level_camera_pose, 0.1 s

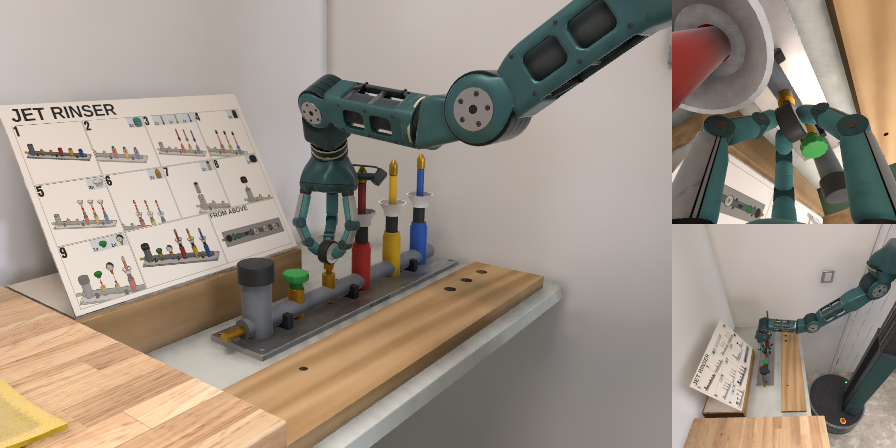R -16 299 1011, -5 99 -15, -15 -15 -98, 17, tips 0 -14 151, 19 11 153, -12 7 150. Base. Camera 382, 0 25 97, 100 0 0
R496575503495599485485485402017t500500500i500500500m500500500 B500500500

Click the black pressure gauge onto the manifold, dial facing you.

R496575503495599485485485402023t500529479i458476463m535480467
